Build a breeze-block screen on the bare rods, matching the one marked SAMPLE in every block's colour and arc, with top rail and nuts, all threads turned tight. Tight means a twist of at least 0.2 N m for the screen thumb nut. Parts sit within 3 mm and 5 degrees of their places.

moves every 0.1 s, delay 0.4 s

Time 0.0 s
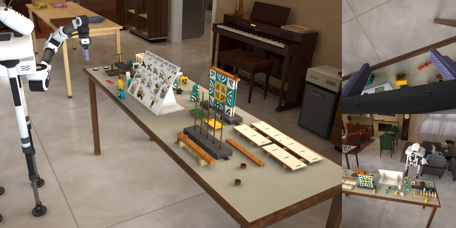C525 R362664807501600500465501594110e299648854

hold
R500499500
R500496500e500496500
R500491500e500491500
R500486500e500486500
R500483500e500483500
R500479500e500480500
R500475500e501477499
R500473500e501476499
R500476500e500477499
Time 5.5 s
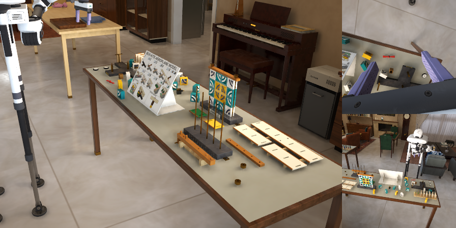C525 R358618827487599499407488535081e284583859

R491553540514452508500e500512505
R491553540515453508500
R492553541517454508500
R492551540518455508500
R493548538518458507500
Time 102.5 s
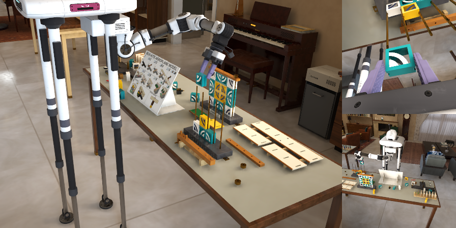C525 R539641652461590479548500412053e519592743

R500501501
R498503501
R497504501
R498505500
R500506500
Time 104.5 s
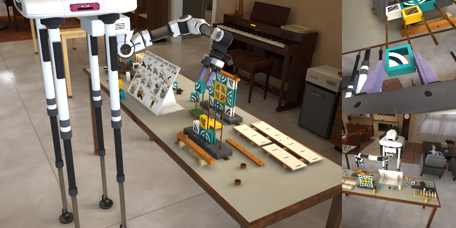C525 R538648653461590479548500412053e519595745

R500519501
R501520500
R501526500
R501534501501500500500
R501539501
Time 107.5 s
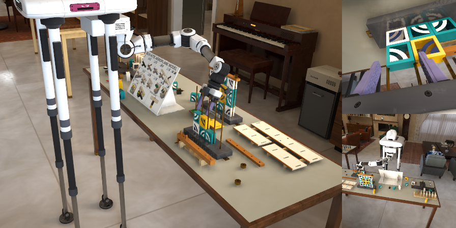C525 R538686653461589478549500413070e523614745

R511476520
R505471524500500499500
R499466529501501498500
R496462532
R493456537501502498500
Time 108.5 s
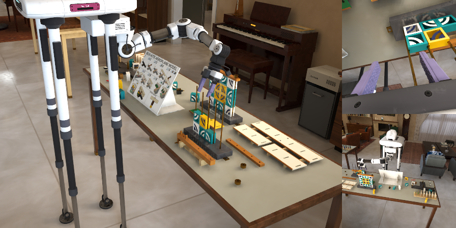C525 R540663672465592481546499411073e514597763

R486480563502503496500
R485488565502503496500
R485495567503502496500
R486499568503503496500
R485500567503503496500
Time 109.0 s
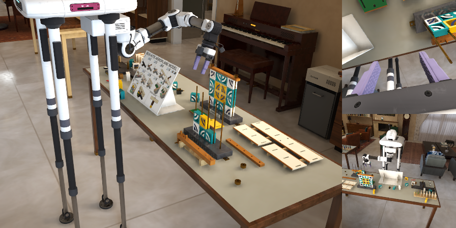C525 R534644699471594485543498410073e498591784

R485501567503503496500e450510532
R485501567502503496500e447504526
R486501568502503496500
R486500566503503496500
R486500560503502497500
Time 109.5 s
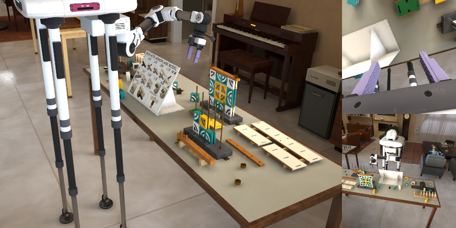C525 R526642736480597490539499408073e473592803

R489500547502502497500
R493500534
R496500521501501499500
R498501513
R499501506501500499500
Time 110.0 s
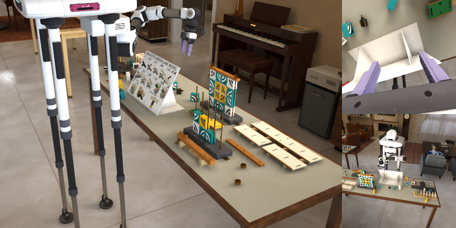C525 R519642764486599494535500406073e449595812

R499500502
hold
R500500500
hold
hold
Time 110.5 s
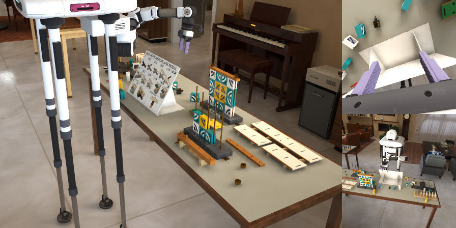C525 R518642772488599496534500406073e444596812

B499500500
B490500500
B475501499
B459501499
B451501499
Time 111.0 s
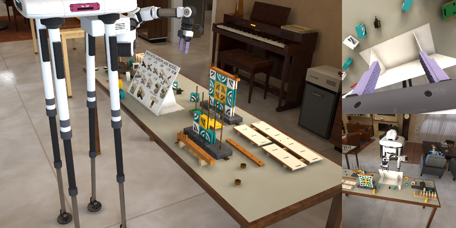C525 R517642773488599496534500406073e444596812

B453500499
B465500499
B483500500
hold
hold
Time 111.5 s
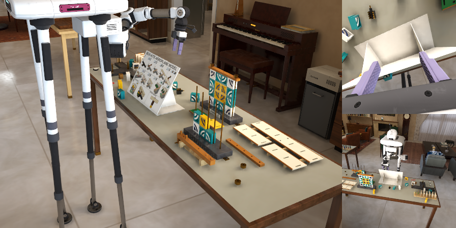C525 R503641764488599496534500406073e428596803

hold
hold
hold
hold
hold
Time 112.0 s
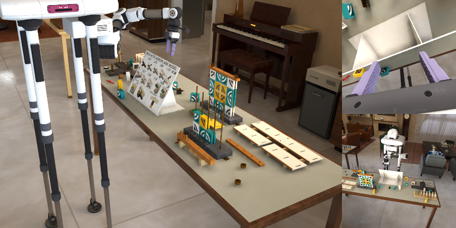C525 R498642761488599496534500406073e425596801

hold
R497500505
R494500511500500501500
R489500519e483499501
R484500526499501502500e475489498
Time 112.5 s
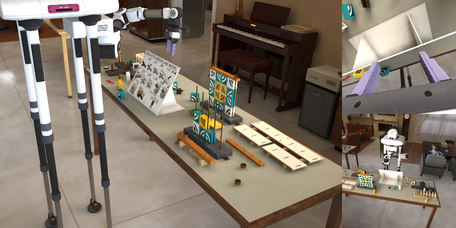C525 R498642761488599496534500406073e425596801

R477500538499502502500e466492498
R471499548499502503500e464499499
R467500555499502504500e461494495
R466500557499501504500e464489492
R465499558500501504500
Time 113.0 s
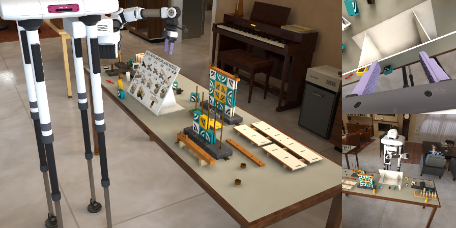C525 R493642770486599495533500405073e415594801

R466499558500502504500
R466500558499502504500e478494493
R466500557499502503500e482490492
R466498557500502503500e487493494
R466499558500502504500
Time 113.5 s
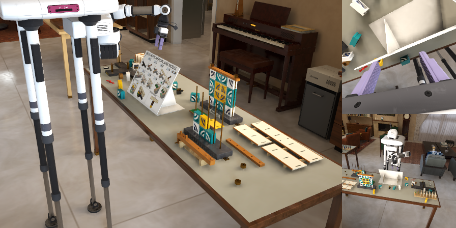C525 R474642801479598494530501404073e398593799

R466500558500502504500
R466500558499502504500
R466502557499502504500
R468508556500502504500
R471521551500502504500e512504505
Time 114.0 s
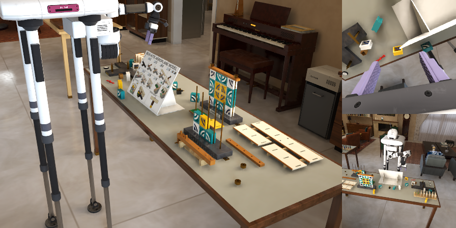C525 R457642830473596493526501404073e391592797

R475535545500503504500e513508506
R482550531500503505500e511519509
R490561518500502505500
R497566508499502504500
R499564503500502503500
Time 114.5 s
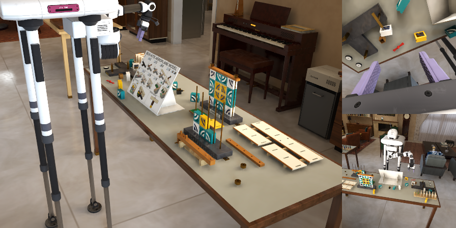C525 R442647855467594492523500403073e396595799

R499556500500502503500
R498546499
R497536500500501501500
R497531500500501501500
R496528500
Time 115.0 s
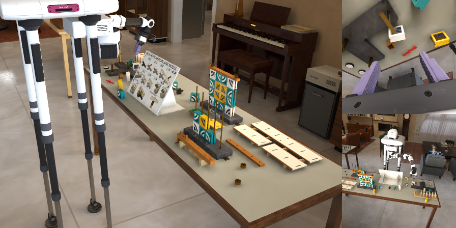C525 R438677861460591492520500402073e399610803

R494528498500500501500
R491524498
R491520498
R493512499
hold
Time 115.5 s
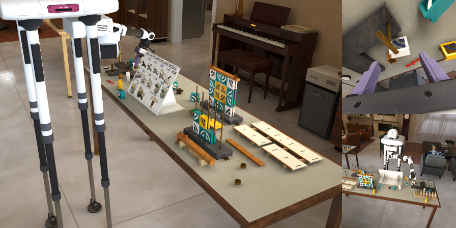C525 R436695861458590492518500402073e399618804

hold
hold
hold
hold
R501500501
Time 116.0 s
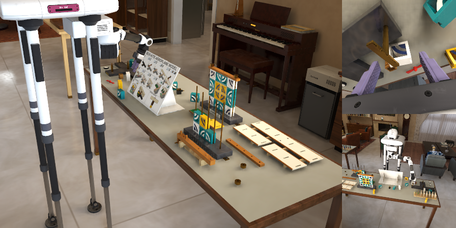C525 R433702860457590492518500402073e397621804

hold
hold
hold
R496506500499500500495
R492512500
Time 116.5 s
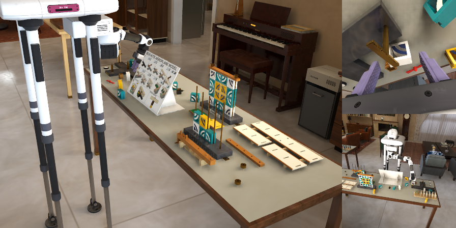C525 R433702860457590492518500402073e398621804

R489516500
R490515499
R491514499
R493512499500500501500
R496507499
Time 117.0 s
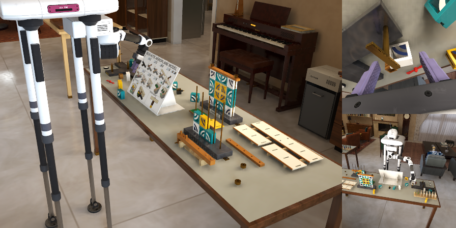C525 R431705860457590491519499402068e397623804

hold
hold
hold
hold
R500500500500500500460
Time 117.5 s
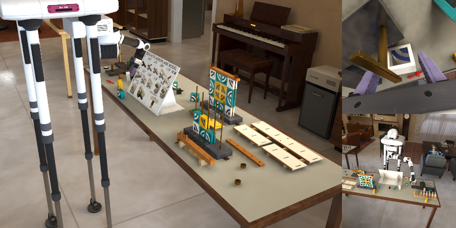C525 R428710860457590491519499402068e396625804

R500500500500500500460
R500500500500500500460
hold
R500500500500500500460
R500500500500500500490
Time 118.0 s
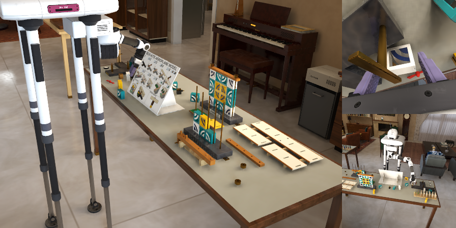C525 R428710860457590491519499402068e396625804

R500500500500500500490
R500500500500500500490
hold
hold
hold
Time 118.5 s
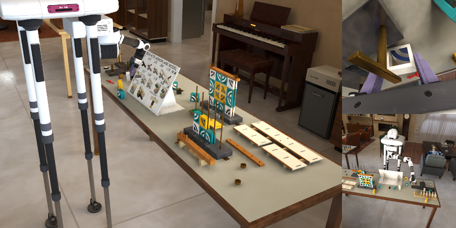C525 R428710860457590491519499402053e396625804

hold
hold
R500490500500500499500
R500479500501500498500
R500469500501500496500
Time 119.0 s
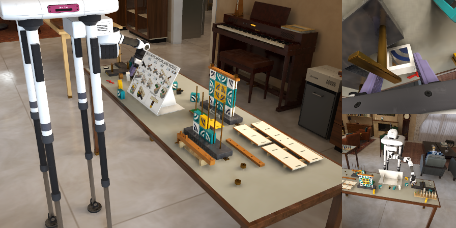C525 R428710860457590491519499402053e396625804

R501465500501500494500
R502458500501500492500
R503452500502500489500
R503449500502500488500e476478489
R503453500502500488500e478483489
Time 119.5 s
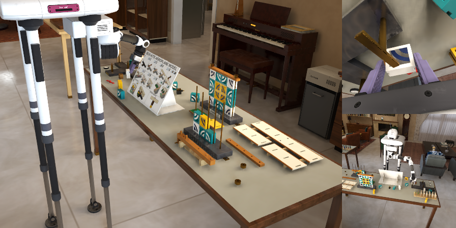C525 R428701860460591492518500402053e391618802

R502464500501500491500
R501475500501500493500
R501487500
hold
hold
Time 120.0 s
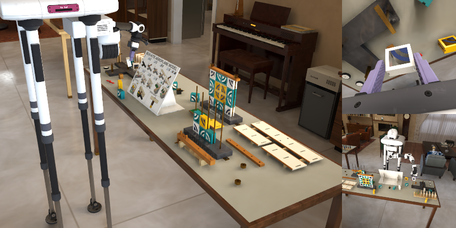C525 R429677860479598496518500402053e380608797

hold
hold
B505500500
B517500500
B533500500
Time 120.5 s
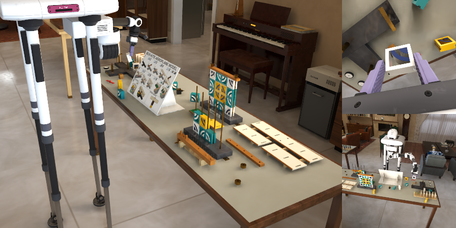C525 R430673860482598497518500402053e379607797

B545500500
B549500500
B542500500
B527500500
hold
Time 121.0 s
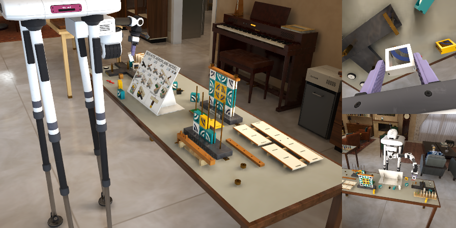C525 R437673864483598497518500402053e388607802

hold
hold
hold
hold
hold
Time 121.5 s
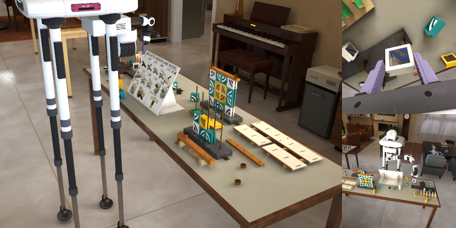C525 R450673871482598497518500402053e399607808

hold
R500489500
R501476500
R501458499
R501446498
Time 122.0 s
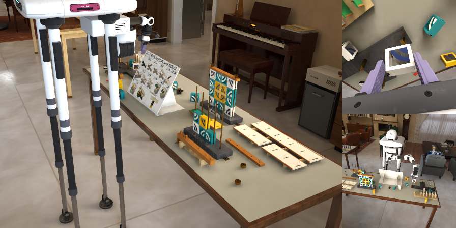C525 R450673871482598497518500402053e399607808

R503437493
R507437484
R514446469499499501500
R520459455499498501500e494481489
R524477444498498502500e491492492
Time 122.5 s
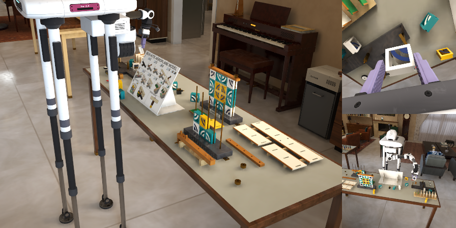C525 R450652871482598497519500402053e400597806

R525490439498498502500e491497494
R527498436498497502500e495500497
R528500435498497502500e498501499
R528501435498497502500e503499501
R528501436498498502500e508499504
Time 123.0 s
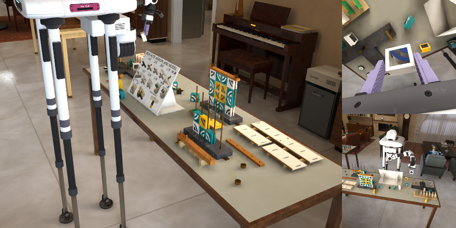C525 R460634848480598496521500402053e397588801

R528501436498498502500e514502508
R528501436499498502500e517501509
R528501435499497502500e522499509
R528500435499497501500e528495508
R529500435498497501500e533496510
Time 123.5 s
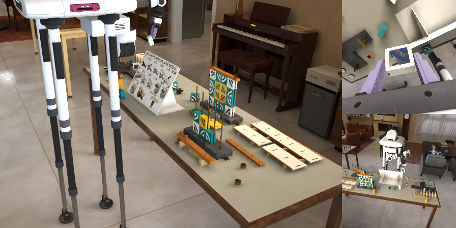C525 R473634816477597493525499403053e400587802

R529501436498497502500e540499512
R529501435e546497510
R528501435499498502500e548490504
R528500434499497501500e555495504
R528500435499497501500e561502503
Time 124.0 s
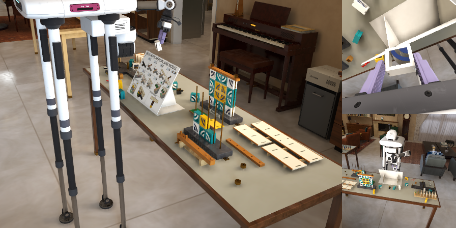C525 R486634787475596491529499404053e414585806

R529500435498498501500e567509502
R529500435498498502500e569505494
R528500434498497502500e572508489
R528500434499497502500e573512484
R528501434499497501500e572512477
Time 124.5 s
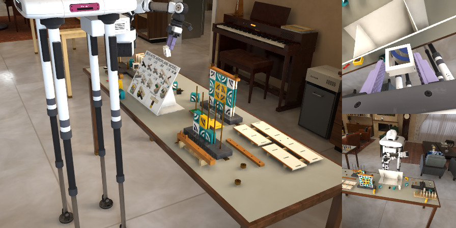C525 R499634755472596489533499405053e443584808

R529501435499497501500e565503468
R529500434498497501500e564508464
R528500434498498501500e561510459
R528500434499498502500e555506454
R529501435499497502500
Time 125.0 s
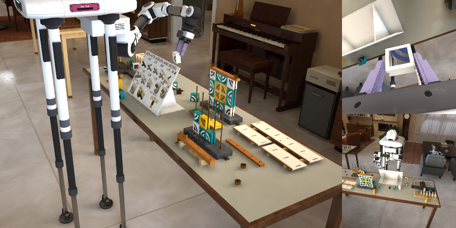C525 R514634719469594486537499407053e478587798

R529500434499497501500
R528500434498497501500
R528500434498497501500
R528500434499497501500
R528500434499497501500
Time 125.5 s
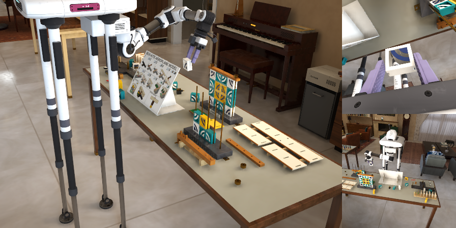C525 R527634690466593484540499408053e504589774

R528500434499497501500
R528500435498497502500
R527500437
R522501448499498501500
R516501460
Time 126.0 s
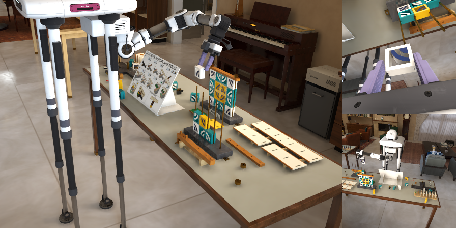C525 R542633655464591482544500410053e518590742

R513502471499498500500
R512502476
R511503477499499501500
R510503476
R509505477500499501500
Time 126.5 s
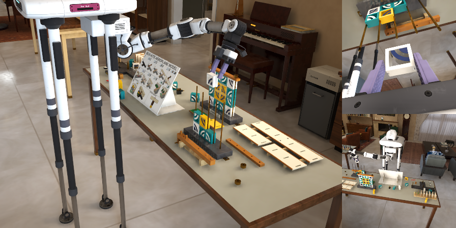C525 R551633632462590480546500411053e520595713

R509506479500499500500
R507511484
R504514489
R502511495
hold
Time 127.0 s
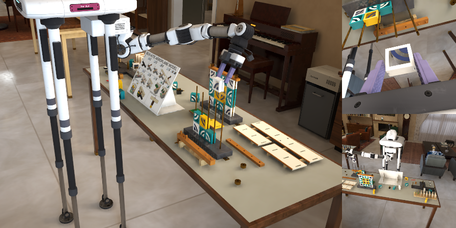C525 R557635620461590479548500412053e516599693

hold
hold
hold
hold
hold
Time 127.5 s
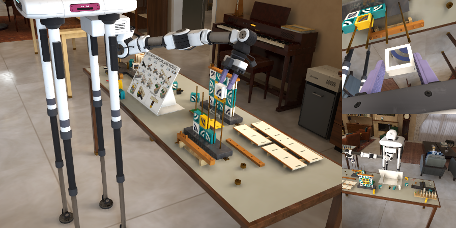C525 R558640617461590479548500412053e514602688

hold
R500504500500499501500
R501509500
R501512500
R501511500
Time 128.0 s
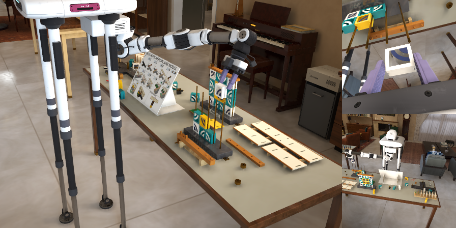C525 R558640617461590479548500412053e514602688

R500509500
R500508500
R500508500
R500507501
R500505501
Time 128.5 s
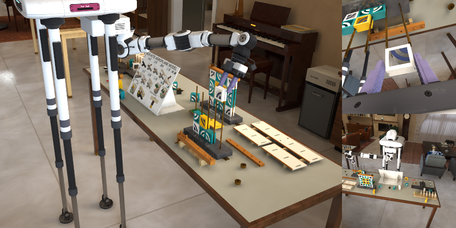C525 R559644617461589478549500413053e516604690

R500504501
R500504500
R500503499
hold
hold
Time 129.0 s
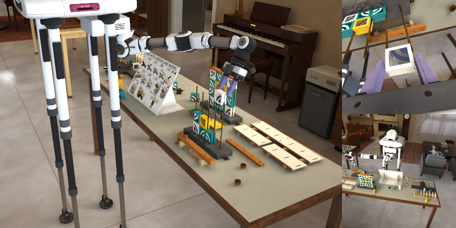C525 R559647617461589478549500413053e517606692

R500500500
hold
hold
R500507500
R500514500
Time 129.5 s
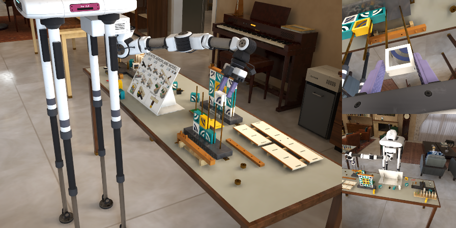C525 R559649617461589479549500413053e517606692

R500520500
R500522500
R500530500
R500538500
R500544500
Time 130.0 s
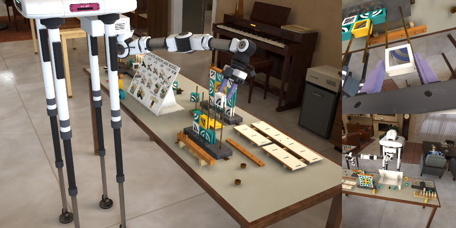C525 R559652617461589478549500413053e518608693

R500546500
R501546500499499499500
R501544500
R500535500
R500527500
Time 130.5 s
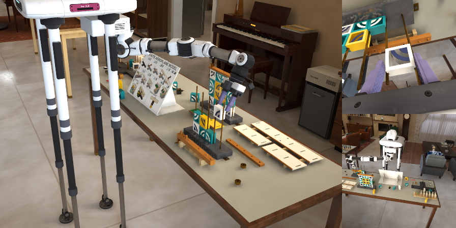C525 R558670617460589478549500413053e520617696

R500521500
R500521500
R500521501500500500500
R500521501501500501500
R500520501
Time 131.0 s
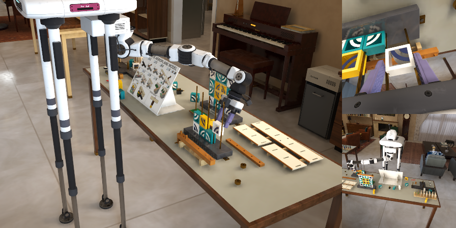C525 R558690617461589477549499413053e520626696

R499516500
R499510500
hold
hold
R500501501501501500517
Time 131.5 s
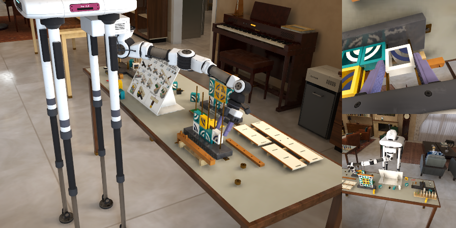C525 R558699617461589478549500413053e519631694

hold
hold
R500501501500500500500
hold
hold
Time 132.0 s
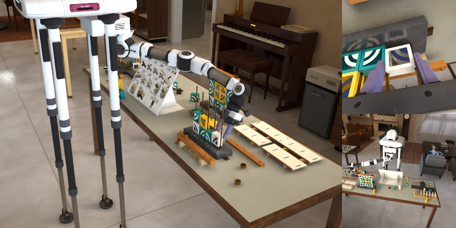C525 R558700617460589478549500413053e519632693

hold
hold
R506493505500500499503
R512484510
R514475516500501498500
